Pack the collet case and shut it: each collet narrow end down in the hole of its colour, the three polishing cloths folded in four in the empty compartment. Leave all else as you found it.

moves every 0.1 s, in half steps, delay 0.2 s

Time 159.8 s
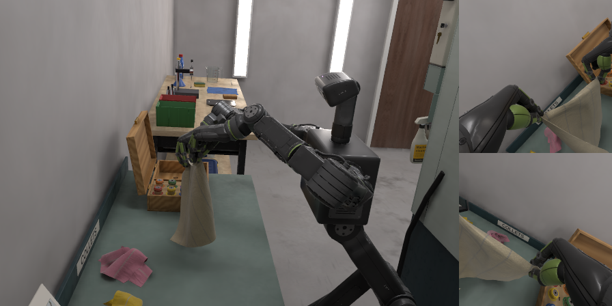C520 R473632588491596475402487484000t514540625i524547624m507552626r490543556l478542551e523613675 L485609533468594508592533480000t514457625i524450626m507451627r490457556l478458551e564589460

R557458508516500509500 L533514486498490492500
R555462507516500509500 L533514490498490492500
R549468506514500508500 L529514493499492493500
R543474505511500506500 L526512494499492493500
R536480506510500503500 L522508494498494495500
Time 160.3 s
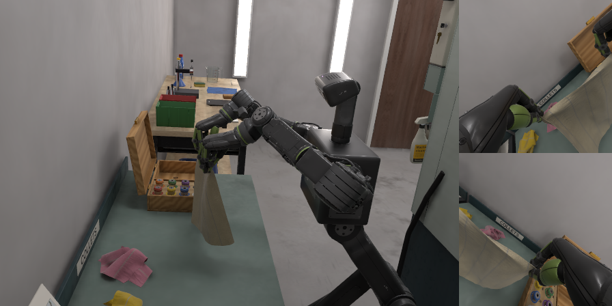C520 R486621590483598489404481481000t514540625i524547625m507552626r490543556l478542551e524602673 L493614529475597504596525488000t514456625i524450626m507450627r490457556l478458551e567590458

R528484506508500502500 L517504493497496496500
R520488504504500502500 L512504495499496497500
R514490503502500501500 L508502498
R507494504502500501500
L503498499498500499500
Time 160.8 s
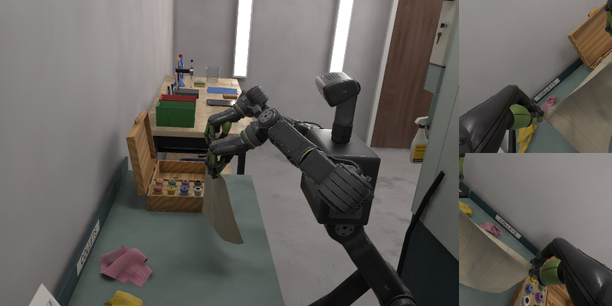C520 R494617591480598496404479480000t514540625i524547625m507552626r490543556l478542551e525597672 L498616528479598503597521493000t515456625i524450626m506451627r490457556l478458551e568590458

hold
hold
hold
hold
hold
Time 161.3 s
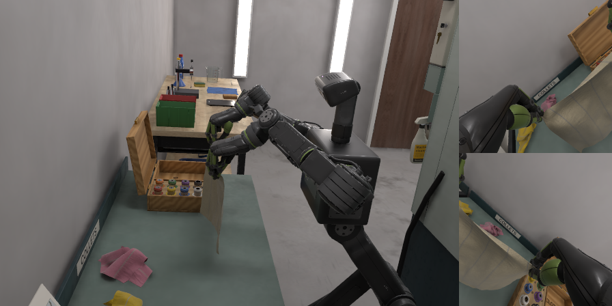C520 R494617591479598496404479480000t514540625i524547625m507552626r490543556l478542551e525597671 L498617528479598502598521493000t515456625i524450626m506451627r490457556l478458551e568590458

hold
hold
hold
hold
hold
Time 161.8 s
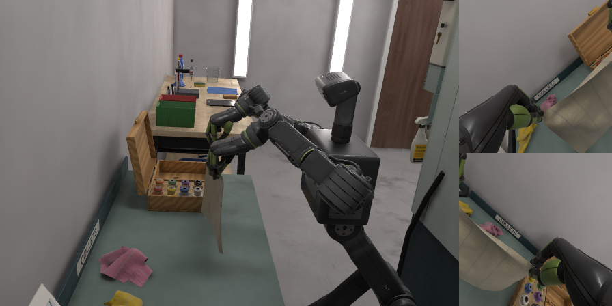C520 R494616591479598496404479480000t514540625i524547625m507552626r490543556l478542551e525597671 L498617528479598502598521493000t515456625i524450626m506451627r490457556l478458551e568590458

hold
hold
hold
hold
hold
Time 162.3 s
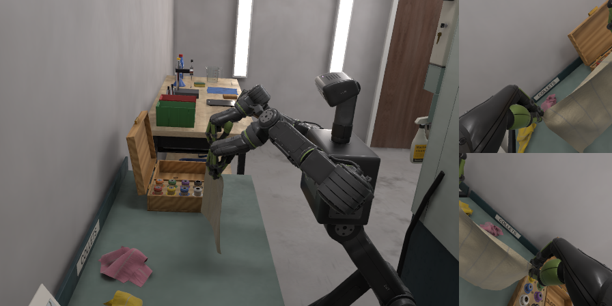C520 R494616591479598496404479480000t514540625i524547625m507552626r490543556l478542551e525597671 L498617528479598502598521493000t515456625i524450626m506451627r490457556l478458551e568590458

hold
hold
hold
hold
hold
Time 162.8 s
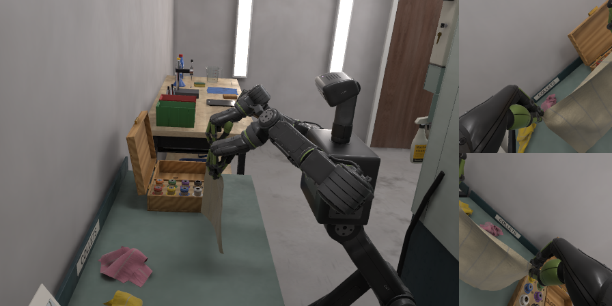C520 R494616591479598496404479480000t514540625i524547625m507552626r490543556l478542551e525597671 L498617528479598502598521493000t515456625i524450626m506451627r490457556l478458551e568590458

hold
hold
hold
hold
R508504507499500497500 L508504502498500499500
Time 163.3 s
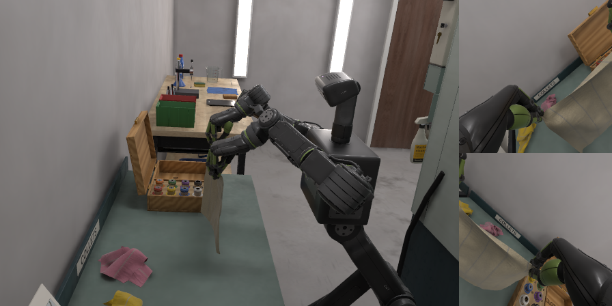C520 R494616591479598496404479480000t514540625i524547625m507552626r490543556l478542551e525597671 L498617528479598502598521493000t515456625i524450626m506451627r490457556l478458551e568590458

R515510510500500496500 L516510504497500496500
R521514511500500496500 L522514505498500495500e507498499
R523520512501500494500e505502512 L525518504499500493500e507498499
R516530513502500492500 L516526504499500493500
R502534513501500494500 L503536504499500493500
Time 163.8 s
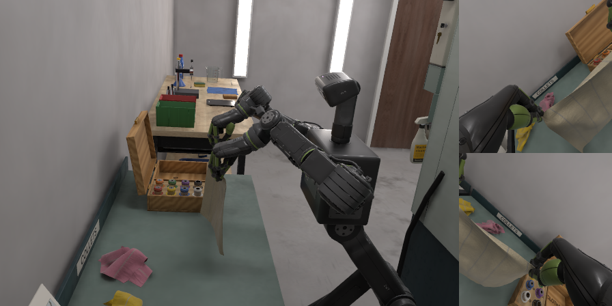C520 R498619592482598497404482480000t514540625i524547625m507552626r490543556l478542551e526598673 L502619529482598502598518492000t515456625i524450626m506451627r490457556l478458551e569590458

R482538508500500496500 L482540499
R464536503 L465536497
R456532501 L459532496
R456532501 L458530493
R458532502 L460530494497500501500
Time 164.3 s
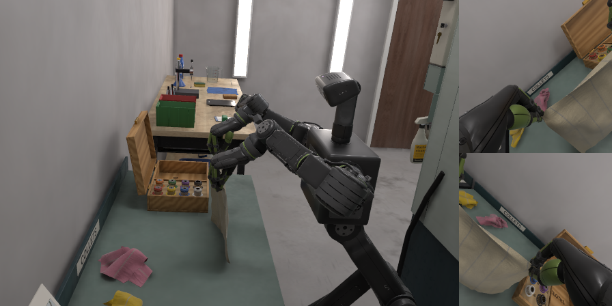C520 R494629593486599498403486480000t514540625i524547625m507552626r490543556l478542551e525603674 L498629529486599502599514492000t515456625i524450626m506452627r490457556l478458551e565592458

R458532502500500500500 L460532494
R458532502 L458532493
R458534502 L457532495e478506511
R458534502 L459534496e478506511
R458536502 L460536494e476510510
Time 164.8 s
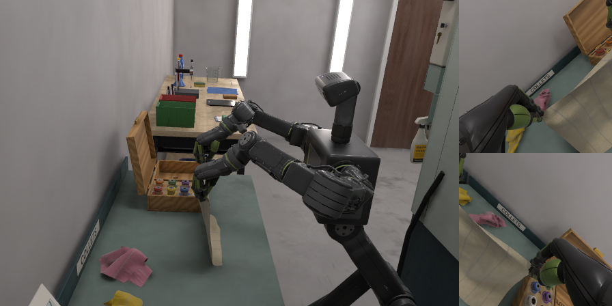C520 R483637592486599498403486480000t514540625i524547625m507552626r490543556l478542551e523609674 L487637528486599502599514492000t515456625i524450626m506452627r490457556l478458551e559595460

R460536503 L461536492
R462538502 L463538493
R462540502 L463538493
R461540504 L463538493
R461538504 L464538494
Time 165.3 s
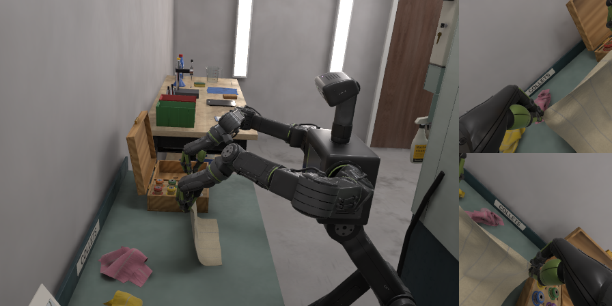C520 R473647591487599498403486480000t514540625i524547625m507552626r490543556l478542551e521615672 L476647528486599502599514492000t515456625i524450626m506452627r490457556l478458551e553598463

R461538504 L464538494
R464536503 L467536494
R469534503 L469534495
R473528504 L473528495
R477524505 L478524495
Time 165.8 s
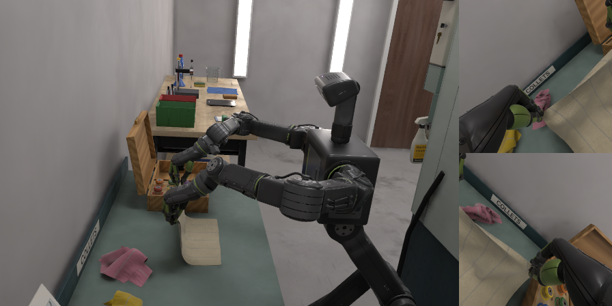C520 R463657591487599498403486480000t514540625i524547625m507552626r490543556l478542551e520619670 L468657527486599502599514492000t515456625i524450626m506452627r490457556l478458551e548602465

R481520506 L482518495
R485514506 L488514493
R493508505 L494506494
R497504505
L500500496
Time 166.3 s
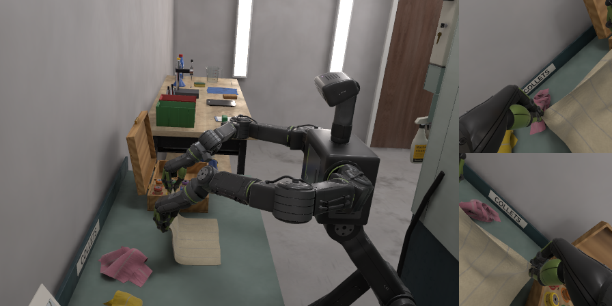C520 R458663591486599498403486480000t514540625i524547625m507552626r490543556l478542551e519623668 L462663527486599502599514492000t515456625i524450626m506452627r490457556l478458551e544605468

hold
R501502507 L502500496
R507502508 L507502499
R513502509499500502500 L515502501
R522504510 L524502502499498502500
R529506509499500502500 L532504504498498504500
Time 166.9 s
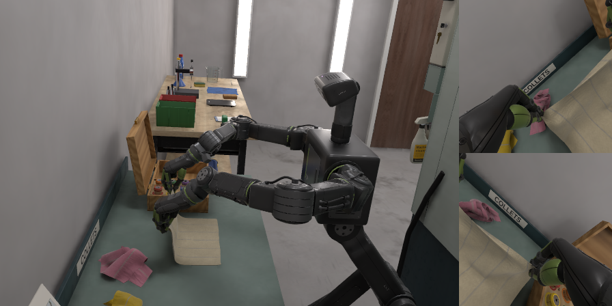C520 R459663591486599498403486480000t514540625i524547625m507552626r490543556l478542551e519623669 L462663527486599502599514492000t515456625i524450626m506452627r490457556l478458551e545605467

R535508510501502503500 L539506508498500504500e512500491
R538510509500502504500 L543508509498500504500e513500489
R543516509 L545512509e514504487
R543520509 L545518509
R543524509 L545522506500500500500
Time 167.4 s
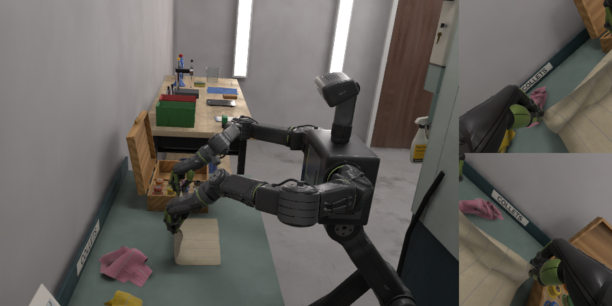C520 R466665592483599497403483480000t514540625i524547625m507552626r490543556l478542551e521624672 L471665529483599502598517493000t515456625i524450626m506452627r490457556l478458551e548605465

R541526509 L545524506
R541528509 L543528505
R541528509 L543528505
R541532509 L543528505
R539532508 L541530504
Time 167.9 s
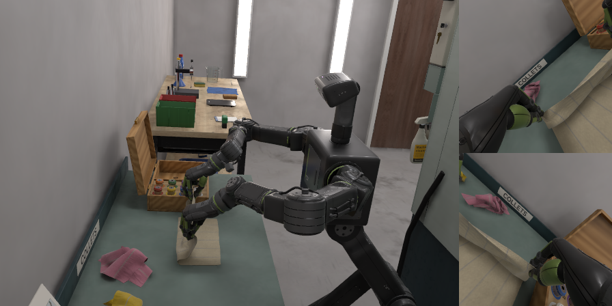C520 R478671593483598497404482480000t514540625i524547625m507552626r490543556l478542551e524629677 L483672531483598502598517493000t515456625i524450626m506452627r490457556l478458551e551610461

R539534508 L539532503
R537534507 L539534503
R534534505 L535532503
R531530505 L531528501
R526526507 L527524501
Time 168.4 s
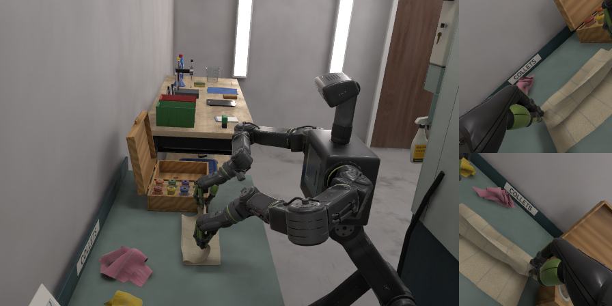C520 R488679594483598497403483481000t514540625i524547625m507552626r490543556l478542551e526633678 L493679532483598502598517493000t515456625i524450626m506452627r490457556l478458551e552614460

R521522507 L524520502
R518518505 L517516502e497506501
R512512504 L513512500e497500501
hold
R504504502
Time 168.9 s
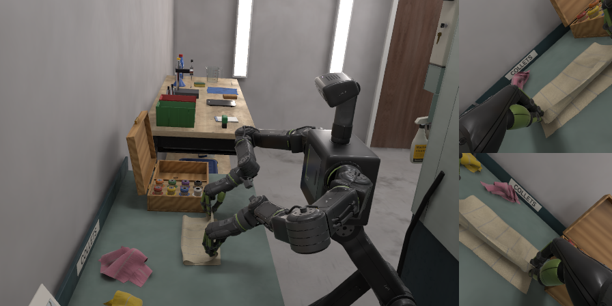C520 R494685595483598497403483481000t514540625i524547625m507552626r490543556l478542551e527637679 L499685532483598502598517493000t515456625i524450626m506452627r490457556l478458551e553618459

hold
hold
R495494502 L496492500
R487486502 L487486500
R481480501 L480480498
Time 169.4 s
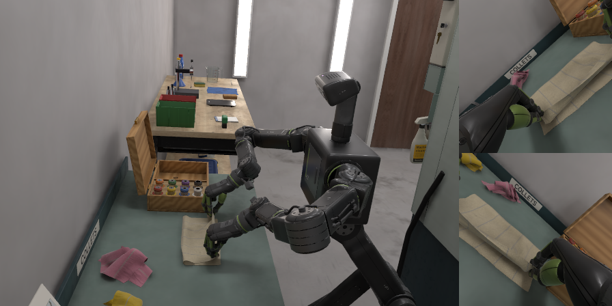C520 R495686595483599497403483481000t514540625i524547625m507552626r490543556l478542551e527637679 L500686532483599502598517493000t515456625i524450626m506452627r490457556l478458551e553617459

R477474501 L476474498
R470468502 L470466497
R463464501 L463460496
R462460500 L461458497
R460458499 L459458496
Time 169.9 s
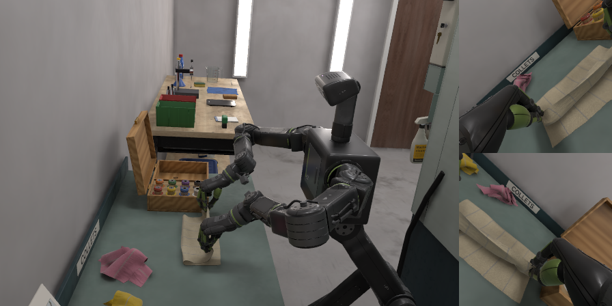C520 R489680595483599497403483481000t514540625i524547625m507552626r490543556l478542551e526633679 L494680532483599502598517493000t515456625i524450626m506452627r490457556l478458551e552614460

R455460499 L457460495
R453464499 L454462496
R451468498 L450466496
R451474498 L448472495
R451478498 L449476493e487482516
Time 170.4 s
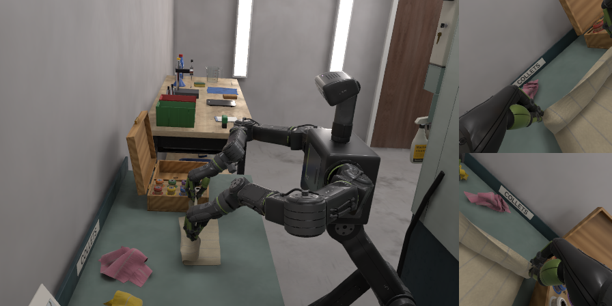C520 R476669594483599497403483481000t514540625i524547625m507552626r490543556l478542551e523626676 L482670531483599502598517493000t515456625i524450626m506452627r490457556l478458551e550608462

R455480499 L454480493
R462482500 L462482495
R468484501 L468482496
R475490500 L475488496
R483492502 L483492498
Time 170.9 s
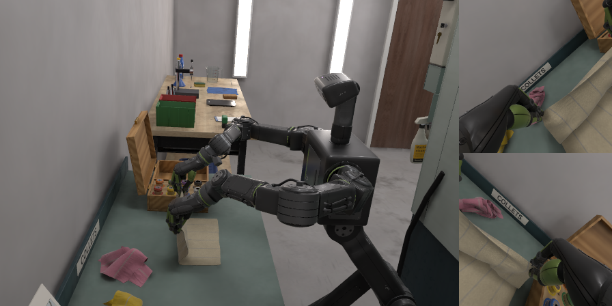C520 R464664593483599497403483481000t514540625i524547625m507552626r490543556l478542551e521624672 L469664530483599502598517493000t515456625i524450626m506452627r490457556l478458551e546605466

R492496502 L492494498
R498498504
hold
hold
R504502505 L507502499
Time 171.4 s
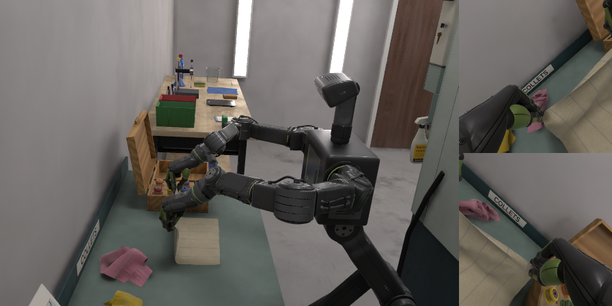C520 R461663592483599497403483481000t514540625i524547625m507552626r490543556l478542551e521624671 L466663530483599502598517493000t515456625i524450626m506452627r490457556l478458551e545604467

R512506504 L513504500
R519510506 L521506502
R525512509 L526510503
R528516506 L530516503
R531522505 L533522502
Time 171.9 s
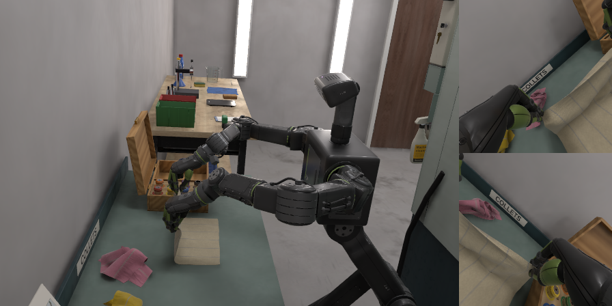C520 R465665593483598497403483481000t514540625i524547625m507552626r490543556l478542551e522624673 L470665530483598502598517493000t515456625i524450626m506452627r490457556l478458551e547605466

R530528507 L533526502
R528532506 L531528501
R528532506 L530530500
R529530505 L529530502
R529530505 L531530501
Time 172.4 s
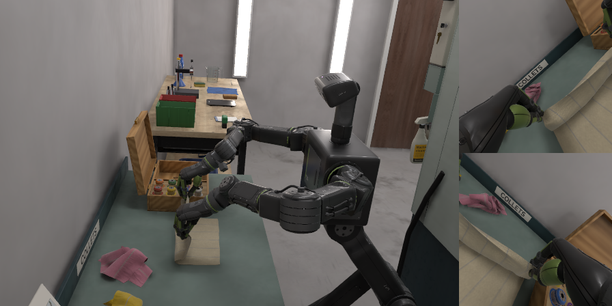C520 R473672593483598497403483481000t514540625i524547625m507552626r490543556l478542551e523628676 L478672531483598502598517493000t515456625i524450626m506452627r490457556l478458551e549609463

R528530506 L531528501
R530532507 L530530503
R528532506 L530530503
R528532506 L531528501e502510496
R527526505 L527526501
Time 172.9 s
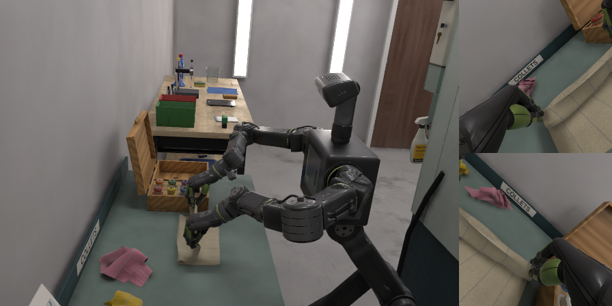C520 R480680594483598497403483481000t514540625i524547625m507552626r490543556l478542551e525633677 L486680532483598502598517493000t515456625i524450626m506452627r490457556l478458551e550614461

R523524503 L522524501
R520522504 L521520500
R516516504 L516514500
R512510504 L512510499
R505506503
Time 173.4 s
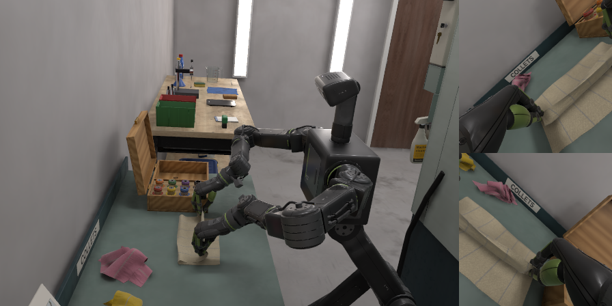C520 R486685594483598497403483481000t514540625i524547625m507552626r490543556l478542551e526636678 L491685532483598502598517493000t515456625i524450626m506452627r490457556l478458551e550617461

hold
hold
hold
R507506504 L507506499
R512512504 L512510499
R514516503 L514512499
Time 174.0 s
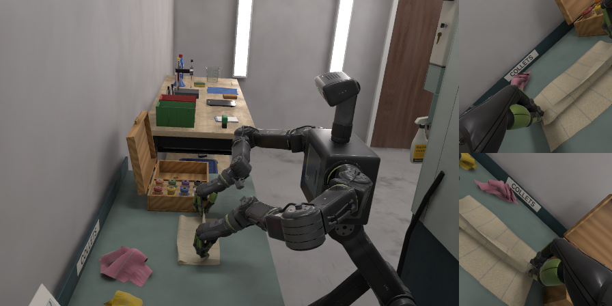C520 R487686594483598497403483481000t514540625i524547625m507552626r490543556l478542551e526637678 L493686532483598502598517493000t515456625i524450626m506452627r490457556l478458551e550617461

R514514503 L514512499
R512512504 L513512498
R508510502 L510510499
R505506503
hold
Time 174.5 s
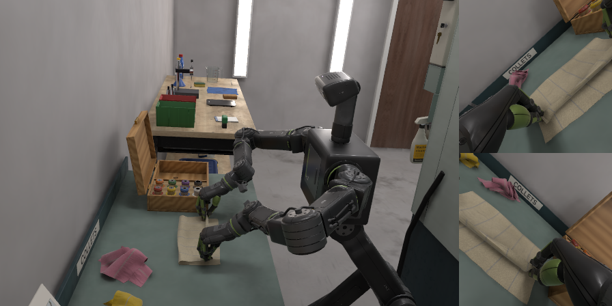C520 R490689594483598497403483481000t514540625i524547625m507552626r490543556l478542551e527639678 L496690532483598502598517493000t515456625i524450626m506452627r490457556l478458551e551620460

hold
R504502505 L504500497t505464482i495517492
R507500504t504524489i497493497m499490494r500499502l500499501 L508498498t503476489i497510495m499508494r500500502l500501501
R512500504t502503497i500507500m499504498r500498507l501499503 L513498498t501498497i500494500m500494497r500501504l500501502
R517500507502498496500t501489500i501516501m499513500r500498506l501498507 L517498498499500497500t501511499i500486500m500486499r500501506l501502507
R521500507502498492500t501486500i500518501m499515500l501498506 L521498500499500490500t500517499i500485500m500489498r500501504
